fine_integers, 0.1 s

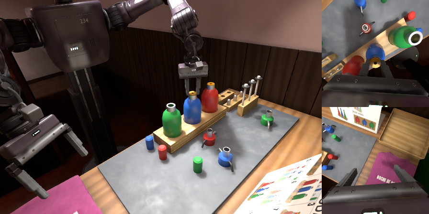R 646 -279 254, 39 22 -89, 48 -88 0, 110. L 555 263 211, 0 0 -100, -63 -77 0, 32. Base. Camera 1024 -270 585, -68 51 -53, 64 76 -8
64635,-27893,25425,-28566,-7328,-6776,11000,55461,26281,21099,-29582,10553,17,3167,0,0,0

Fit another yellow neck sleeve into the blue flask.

64646,-27881,25431,-28564,-7325,-6776,11000,55441,26309,21035,-29573,10548,14,5567,-8,11,-3
